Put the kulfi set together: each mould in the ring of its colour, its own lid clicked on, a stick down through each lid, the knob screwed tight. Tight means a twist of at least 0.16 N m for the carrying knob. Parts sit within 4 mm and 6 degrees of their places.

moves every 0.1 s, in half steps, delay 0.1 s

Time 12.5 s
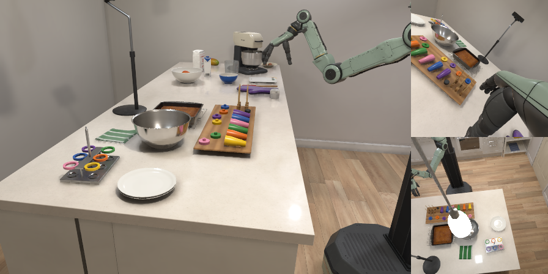C522 R602572703500600500400500507115t519487648i527625649m505626650r484626645e669580664

hold
B500500502
B501500506
B501500512
B501500518
B502500523
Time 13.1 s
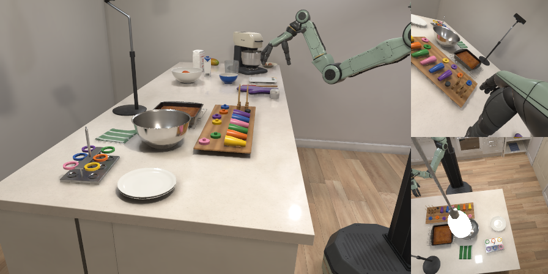C522 R598572698500600500400500503115t519487648i527625649m505626650r484626645e667580661

R500500498 B503500529
R498500498 B503500534
B504500539
B504500544
R500500498 B504500549
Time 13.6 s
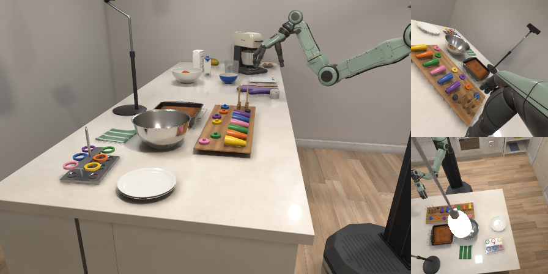C522 R583572677500600500401500490115t519487648i527625649m505626650r484626645e656580650

B505500552
B505500555
R500500498 B505500559
B506500563
R500498498 B506500565
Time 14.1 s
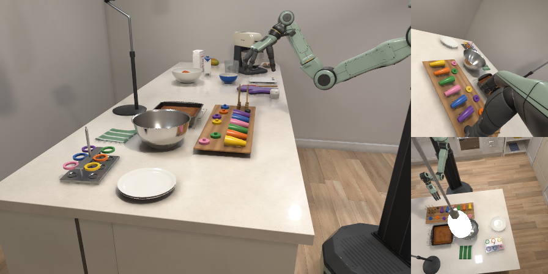C522 R566572635500600500406500466115t519487648i527625649m505626650r484626645e644580629

B506500566
B507500568
B507500569
B506500570
R502500498 B506500569
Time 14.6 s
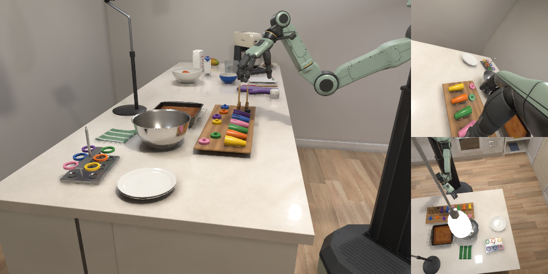C522 R558572592500600500416500445115t519487648i527625649m505626650r484626645e636579601

B507500568
B507500567
B506500567
B506500565
B506500562
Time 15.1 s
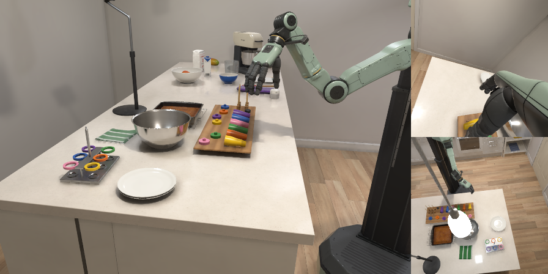C522 R563572544500600500433500426115t519487648i527625649m505626650r484626645e635580573

B505500558
B505500555
R500500502 B505500551
B505500547
B504500543
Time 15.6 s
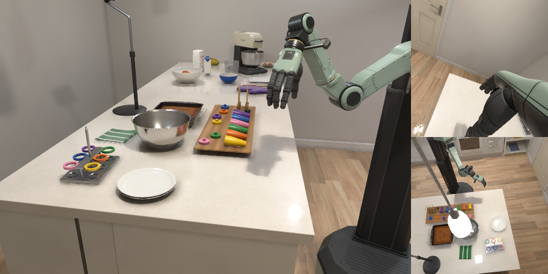C522 R575572508500600500450500414115t519487648i527625649m505626650r484626645e640580551

R500498502 B504500538
B503500533
B503500527
B502500522
R498500502 B501500516
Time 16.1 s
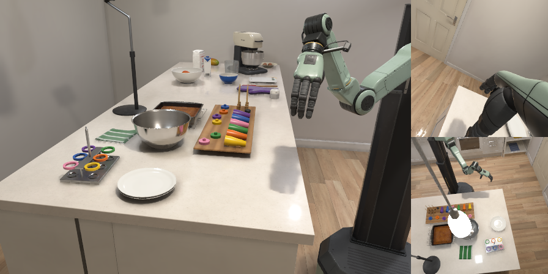C522 R585572488500600500461500408115t519487648i527625649m505626650r484626645e644580539

B501500510
B501500504
B503500502
B510500501
B518500503
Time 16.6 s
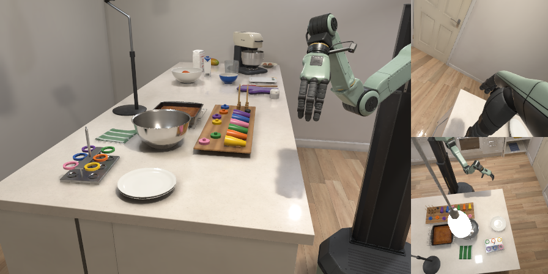C522 R586571484500600500462499407115t519487648i527625649m505626650r484626645e644580535

B526500506
B534500508
B541501509
B546501511
B552501510
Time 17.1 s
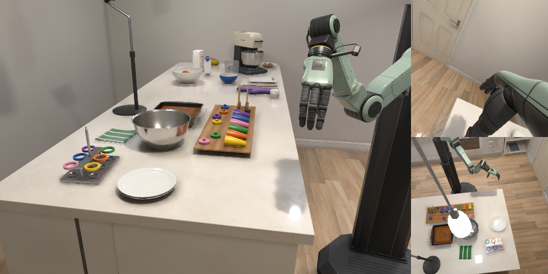C522 R582572461500600500465500406115t519487648i527625649m505626650r484626645e639580514

B556501509
B559501510
B561501511
R500500500 B562501511
B561501511
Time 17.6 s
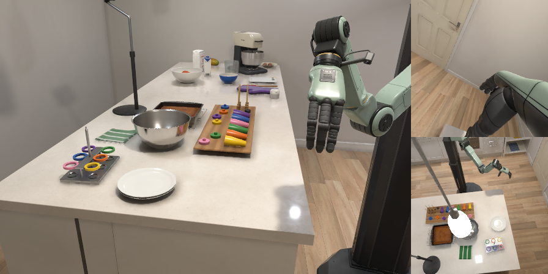C522 R576572424500600500469500405115t519487648i527625649m505626650r484626645e630580480

B560501511
B558501510
B554501509
B550501508
B544500507
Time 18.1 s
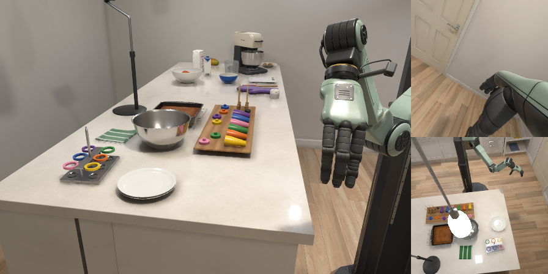C522 R572572389500600500473500404115t519487648i527625649m505626650r484626645e624580447

B537500506
B530500506
B523500505
B515500503
B507500502
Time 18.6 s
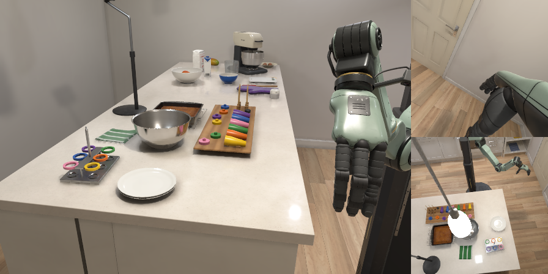C522 R570572371500600500475500403115t519487648i527625649m505626650r484626645e621579431

hold
hold
hold
hold
hold
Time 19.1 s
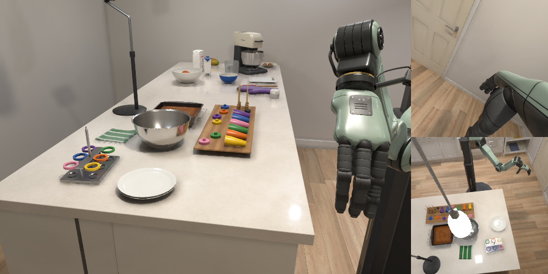C522 R570572372500600500475500403115t519487648i527625649m505626650r484626645e621580431

hold
hold
hold
B503500500
B510500500
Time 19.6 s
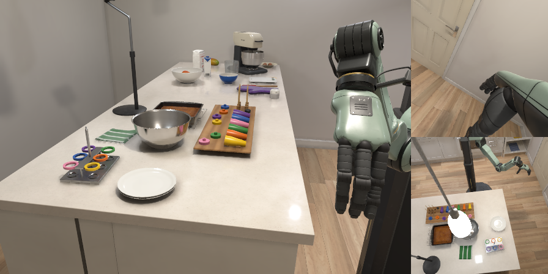C522 R570572372500600500475500403115t519487648i527625649m505626650r484626645e621580430

B519500501
B527500501
B535500501
B542500501
B548500502
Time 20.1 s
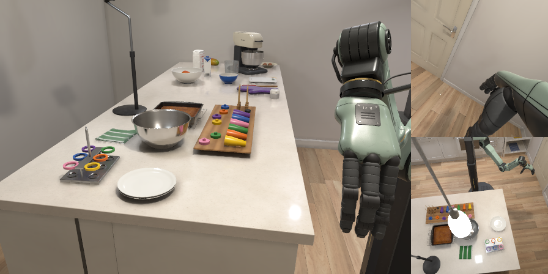C522 R566572355500600500475500403115t519487648i527625649m505626650r484626645e617580414

B552500502
B556500502
B559500503
B561500503
B562500503
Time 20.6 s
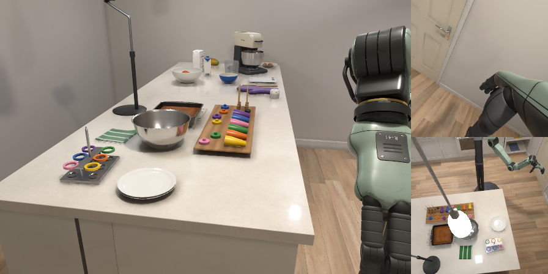C522 R560572324500600500476500403115t519487648i527625649m505626650r484626645e610580383

B561500502
B559500502
B556500502
B552500503
B546500502
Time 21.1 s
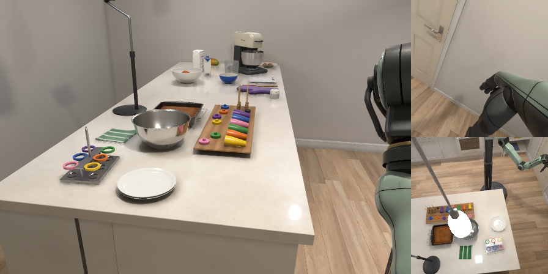C522 R553572292500600500477500403115t519487648i527625649m505626650r484626645e603580352

B539500502
B533500501
B525500501
B517500501
B509500500
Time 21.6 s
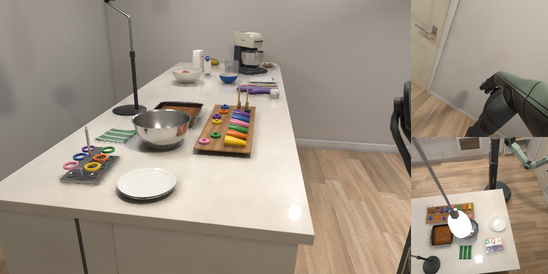C522 R550572274500600500477500403115t519487648i527625649m505626650r484626645e600579335

hold
B502500496
B506500492
B509500489
B512500486
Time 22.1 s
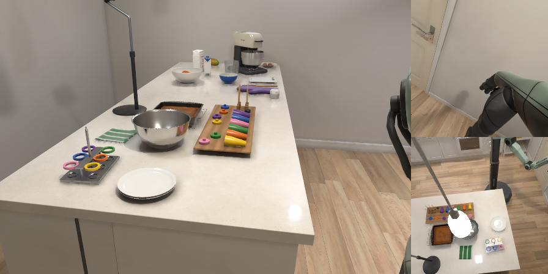C522 R547571275500600500475500403115t519487648i527625649m505626650r484626645e598580334

B516500482
B519500478
B521500475
R498500500 B524500472
B527499469
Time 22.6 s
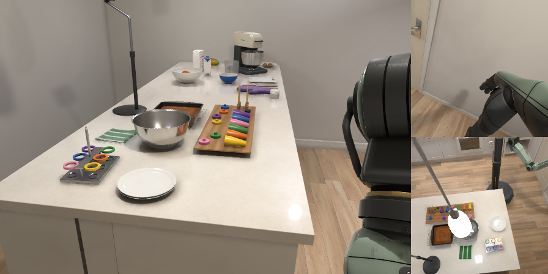C522 R534572276500600500467500405115t519487648i527625649m505626650r484626645e589580331

B530499465
B533499463
B535499461
B537499457
B540498454
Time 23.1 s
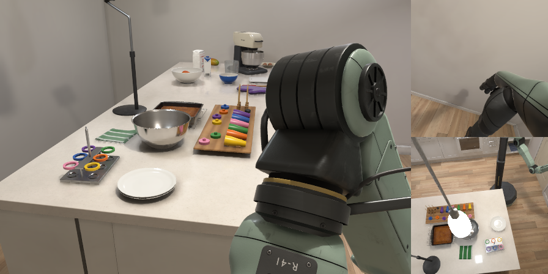C522 R512572281500600500454500411115t519487648i527625649m505626650r484626645e575579327

R498500502 B543498450
B545498450
B547498448
B549497444
B551497442
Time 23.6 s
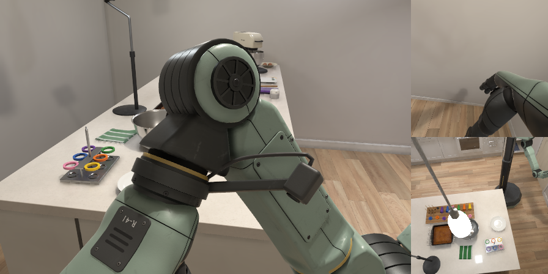C522 R483572293500600500437500422115t519487648i527625649m505626650r484626645e554579325

B553497441
B554497440
B555497437
B557496436
R500500502 B559496434
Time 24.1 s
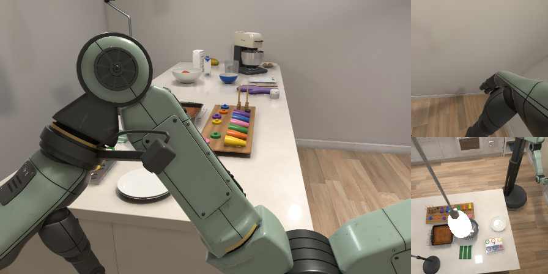C522 R453572314500600500420500440115t519487648i527625649m505626650r484626645e530579329

B560496434
B560496433
B561496431
B562496430
B562495430
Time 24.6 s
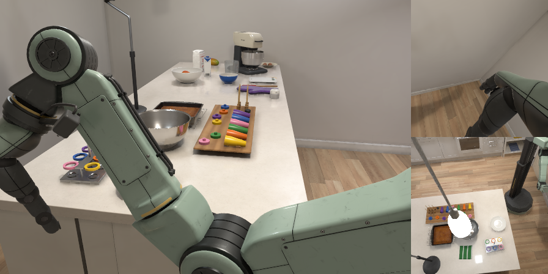C522 R427572345500600500407500463115t519487648i527625649m505626650r484626645e504579339

B563495429
B563495431
B563496431
B562495431
B562495429
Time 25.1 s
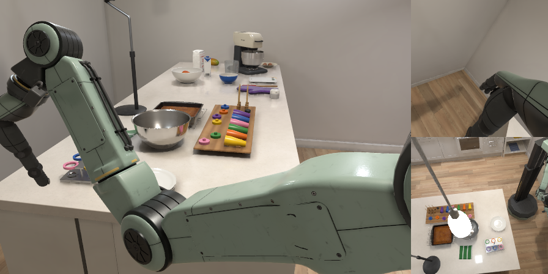C522 R409572383500600500401500490115t519487648i527625649m505626650r484626645e482579356

B562495431
B562496433
B561496433
B560496433
B559496434
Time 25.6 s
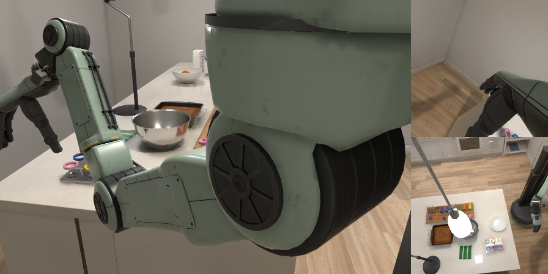C522 R402572424500600500401500517115t519487648i527625649m505626650r484626645e465579378

B557496435
B556496437
B555496440
B553496442
B551496444
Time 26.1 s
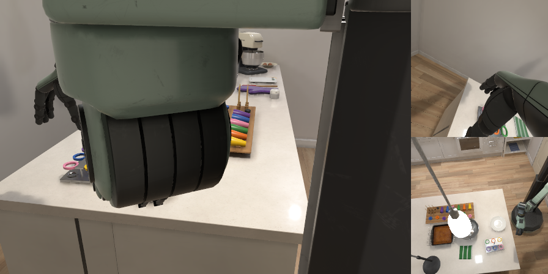C522 R406572462500600500409500541115t519487648i527625649m505626650r484626645e456579402

R502500500 B550497447
B548497450
B546497452
B544497455
B541498458
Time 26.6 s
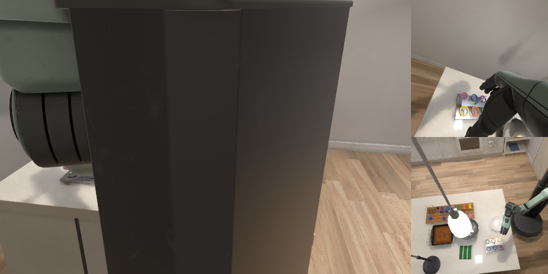C522 R417572493500600500419500559115t519487648i527625649m505626650r484626645e453579424

B538498461
R500498498 B536498463
B534499467
B531499471
B529499472
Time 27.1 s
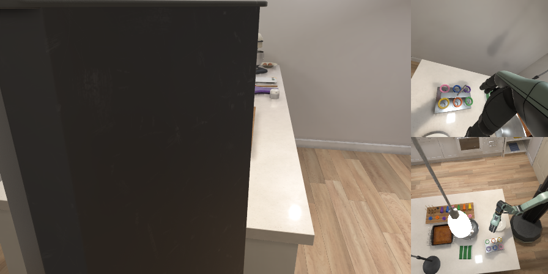C522 R428572514500600500429500571115t519487648i527625649m505626650r484626645e453579440

B526499475
B523500479
R500500498 B520500482
B517500483
R498498498 B514500485
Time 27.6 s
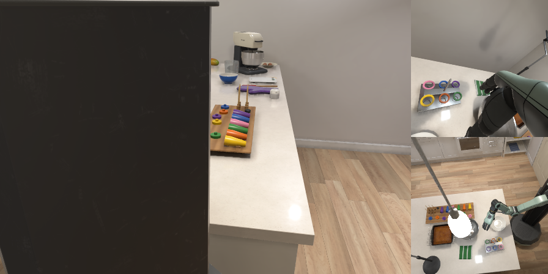C522 R436572526500600500436500577115t519487648i527625649m505626650r484626645e454580450

B511500488
B508500490
R500500498 B505500492
hold
hold
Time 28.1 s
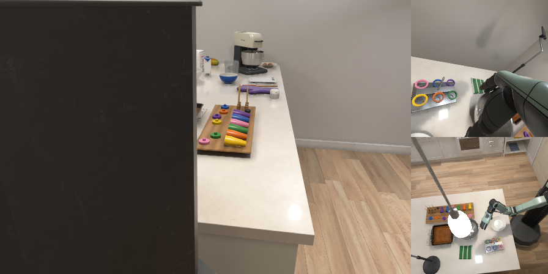C522 R438572529500600500438500579115t519487648i527625649m505626650r484626645e454580453

hold
Rm500499500 B500500500
Ri498500500m500486501r500492501
Ri495500500m500449485r500462497
Ri493500499m502432456r502428468
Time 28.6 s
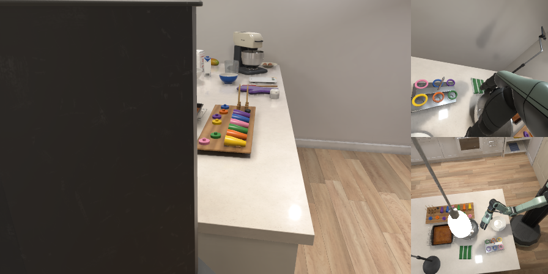C522 R438572529500600500438500579100t519487648i524625649m505588643r483599645e454580453

Rm503448447r502437444
Rm502479461r504467442
Rr501493466
Rm500499493
Rm500500495r500499496
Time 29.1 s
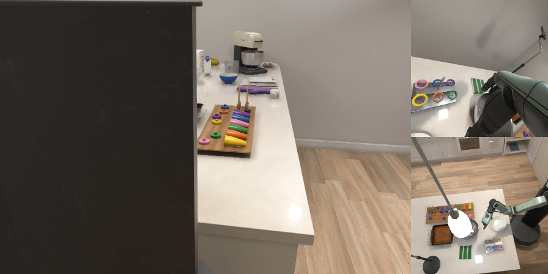C522 R438572529500600500438500579083t520487648i520625648m507553594r486548581e454580453

hold
hold
hold
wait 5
R492510503500496500500
R482522505500490500500t500502501i500495502
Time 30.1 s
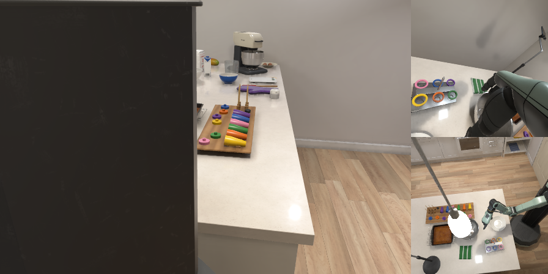C522 R437573529500600500437500577083t520487647i520625648m508553590r486548580e454580453

R465542509500480500500t500505501
R447562512500472500500t500506501i500494501
R435578517500466500500t500508501i500493501
R427586520500460500500t500510501i500492500
R425590520500458500500t500508500i500491500
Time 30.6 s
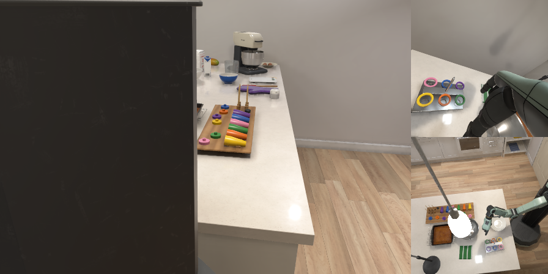C522 R423590533500600499418501557068t520497650i520614650m508553590r486548580e448583451

R423590518502460502500t500506499i500490500
R427586518502462502500t499504498i499490499
R431584518502462500500t500506500i500490500
R437574517502466502500t500509500i500496500
R445566517502470502500t500510500i500495500
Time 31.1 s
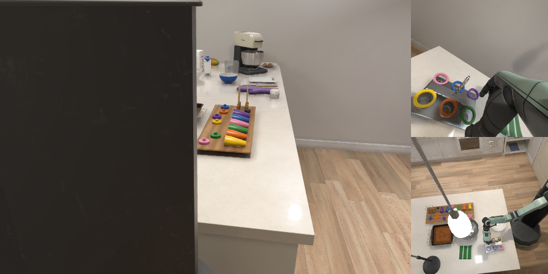C522 R404614538500600499403500524050t520507649i520600650m508553590r486548580e439579454

R457550514502476500500t500503500i500495500m500500499
R471532508502484500500t501514499i502481498m500500497r500501497
R486514503502492502500t500501500i500499500m501500500r500501500
R496504500t500502500m500500501r500500501
hold
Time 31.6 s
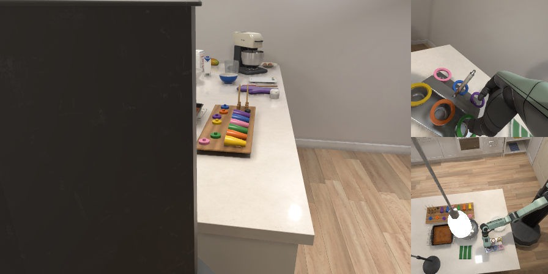C522 R397622540500600500401500511037t520516649i520593650m508553589r486549579e435572457

hold
hold
R500506502
R502512504
R502524504
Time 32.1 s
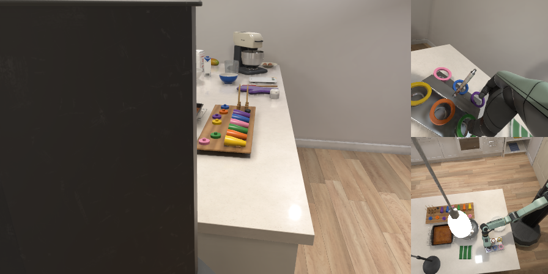C522 R397623540500600500401500511039t520516649i520596650m508553590r486548580e436572457

R500532504
R500530500
R500518500
R500510500
hold
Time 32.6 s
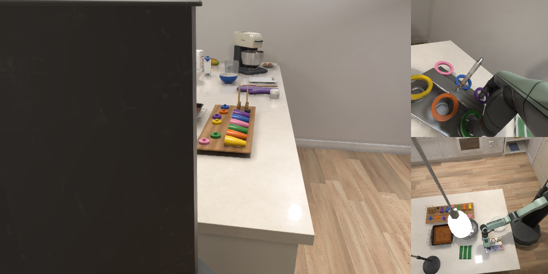C522 R397630541500600500401500511039t520516649i520596650m508553590r486548580e436572457

hold
Rt500502500i500498500
Rt500505500i500495500
hold
Rt500504500i500495500
Rt500504500i500495500
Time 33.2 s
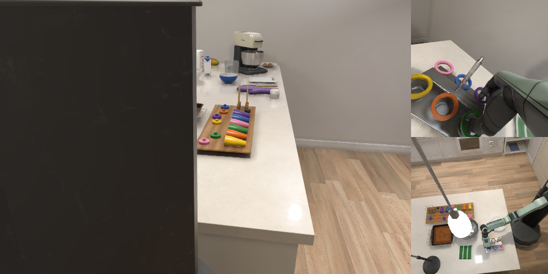C522 R397630541500600500401500511031t520521649i520590650m508553590r486548580e436572457

Rt500504500i500495500
Rt500504500i500499500
Rt500504500i500501500
Rt500505500
Rt500505500
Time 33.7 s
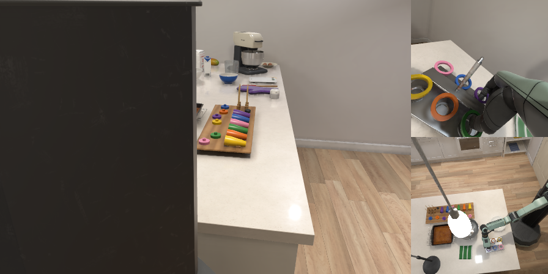C522 R397630541500600500401500511025t520527649i520590650m508553590r486548580e436572457

Rt500505500
Rt500505500
Rt500501500i500499500
Rt501510497i501489498m500500498r500500498
Rt501520494i502479496m500500496r500500496
hold
Rt502521494i503479495m500500496r500500496
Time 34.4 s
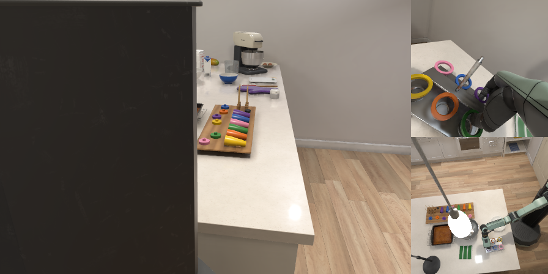C522 R397630541500600500401500511019t520532648i520587650m508553587r486548577e436572457

Rm500500496r500500497
Rt502522494i503479495r500500497
R500498498t502524492i503476494m500500496r500501497
Rt502526492i503475494m500500496r500501497
Rr500501497
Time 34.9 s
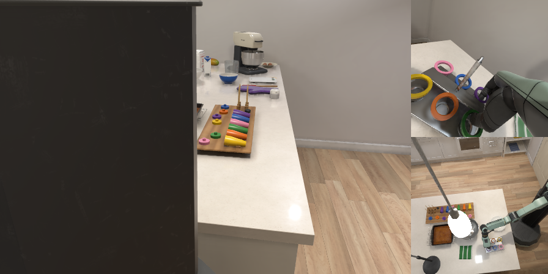C522 R397630541500600500401500511019t519532648i520587650m508553581r486549572e436572457

Rm501500497r500501497
hold
Ri504474493m500501497r500501498
hold
hold
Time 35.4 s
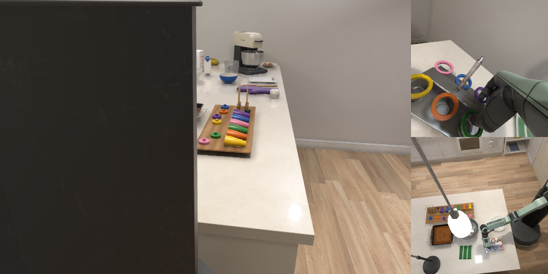C522 R397630541500600500401500511019t519532648i519587650m508554576r486551568e436572457

R500496498502506498500
R500496498502512498500
R498496500500520500500
R500496500500530500500
R500496500500534500500t506526492r500501499
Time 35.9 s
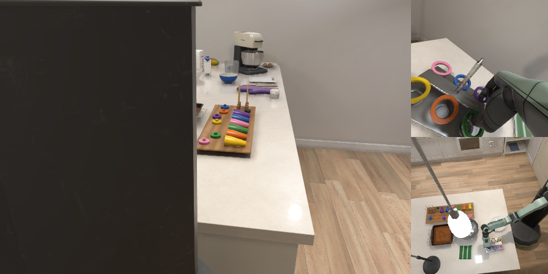C522 R397630541500600500403500522019t516532648i520587650m508554576r486551568e436580453

R502496502500536500500
R507496507502538500500t511526492
R515496511502540500500
R527496514502540500500t515526492i501475493
R534496519502540500500t517526492
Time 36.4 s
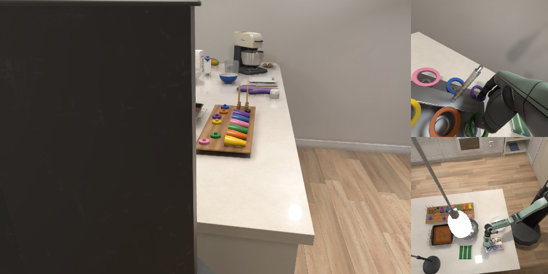C522 R398630541500600500415500552019t509532647i523587650m508554576r486552567e436590445

R538496521502542498500t519527492
R540496519500544498500
R539496515502544498500t521528492
R539496513502544498500
R541496509502544498500t523528492i499477494
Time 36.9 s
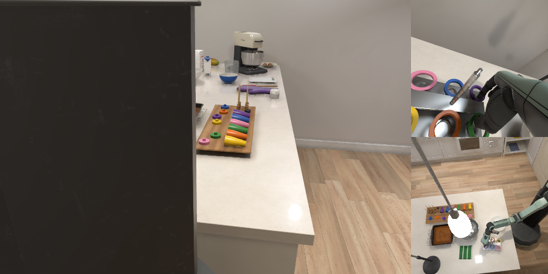C522 R407630544500600500439500579020t509531648i524586650m508554575r486552567e437596441

R543496509502544498500
R541496505502544500500t524529491
R540496503502546500500
R540496501500546498500
R540496497500546498500
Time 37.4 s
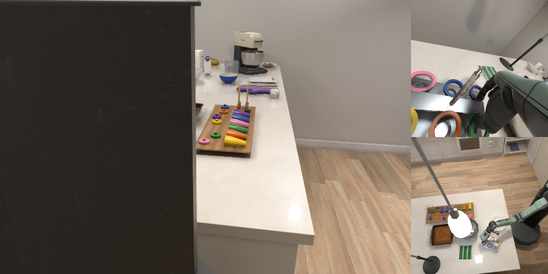C522 R415630544499600500465499594020t510531648i524586650m508554575r486552567e438601435

R540496495500546498500
R540498493500546498500
R537498489500546498500
R537496487500546498500
R537498485500546498500
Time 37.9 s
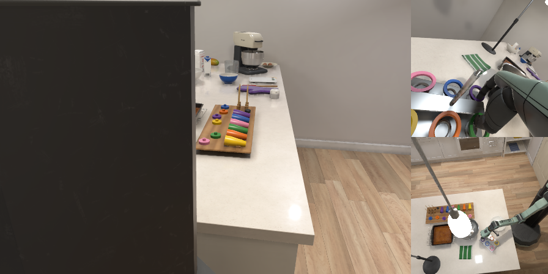C522 R423630541499600500499500600020t509531648i525586650m508554575r486552567e437605431

R537498483500546498500t524531491i498475493
R534498479500546498500
R530498479500542498500
R525498484500534498500
R519498490498526496500
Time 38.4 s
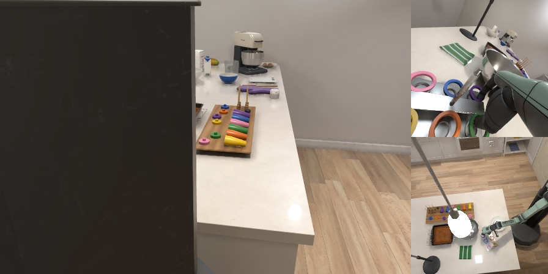C522 R429630536499600501530499595020t509531648i524586650m508554575r486552567e436608427

R514498495498518498500
hold
hold
hold
R512498501500506498500
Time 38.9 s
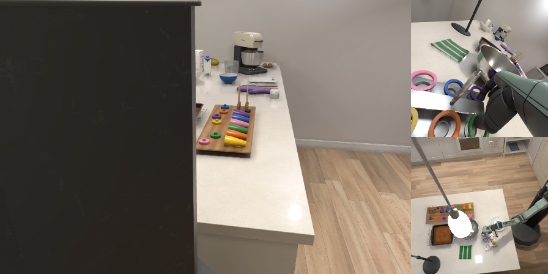C522 R430630535499600500535500594020t510530648i523585650m508554575r486552567e435608427

R516498501500504498500
R524496500500500498500
R534496501500496498500
R544496500500492500500
R552496502502490500500i499478494
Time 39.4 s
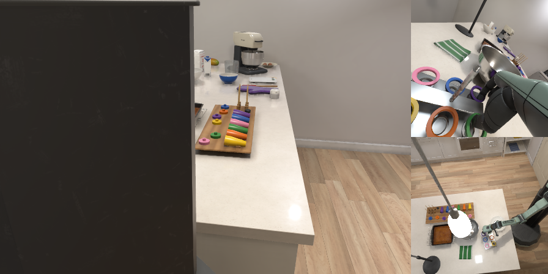C522 R433630535500600500527500596022t517528649i523585650m508554575r486552567e438608426

R556498501502490498500
R560498501500492498500
R564498501500496498500t498532490i503475493
R566498501502498498500
R566498501502498500500
